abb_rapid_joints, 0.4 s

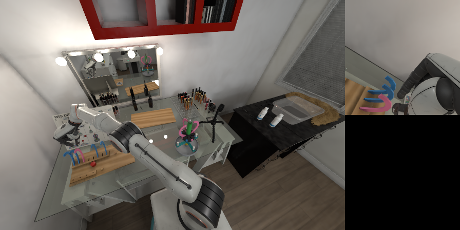R joints -37 65 39 23 60 -83, 648 611 190, 3 8 -100, 7 99 8, 2, tips 21 50 176, 22 84 178, 9 62 105, -14 57 94, -30 55 84. Torso joints 558. Base. Camera 20 131 873, 68 -25 -69, -34 -94 0
MoveAbsJ [-37.5,65.2,39.1,22.6,59.9,-83.0], vmax, fine, tool0;
g_MoveTo 1.7;
Set_thumb [21.2,49.7,176.4];
Set_index [22.4,83.5,178.5];
Set_middle [8.7,61.7,105.4];
Set_ring [-14.2,57.1,93.8];
Set_little [-30.3,55.2,84.3];
Set_torso [558.5];
Set_base [0.0,0.0,0.0];

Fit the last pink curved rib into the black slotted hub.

MoveAbsJ [-37.8,67.7,35.4,22.8,60.8,-83.4], vmax, fine, tool0;
g_MoveTo 2.1;
Set_thumb [21.2,49.8,176.4];
Set_index [22.3,83.5,178.5];
Set_middle [8.6,61.7,105.5];
Set_ring [-14.3,57.1,93.0];
Set_little [-29.9,55.1,84.3];
Set_base [0.0,0.1,0.0];
